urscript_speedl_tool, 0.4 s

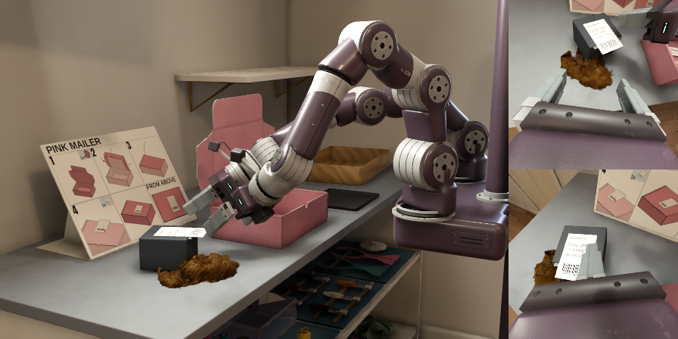R -153 382 1471, -82 56 -14, -16 1 99, 0. L -54 366 1290, -55 64 53, 69 -1 72, 94. Base. Camera 1303, 0 19 98, 100 0 0

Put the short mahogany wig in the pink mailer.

speedl(in_tool([-0.014, 0.009, 0.007, 0.00, 0.00, 0.00]), a=5) # right
rq_move(254) # right
speedl(in_tool([-0.006, 0.000, 0.114, 0.00, 0.00, 0.00]), a=5) # left
rq_move(0) # left
set_base([0.000, 0.000, 0.000])
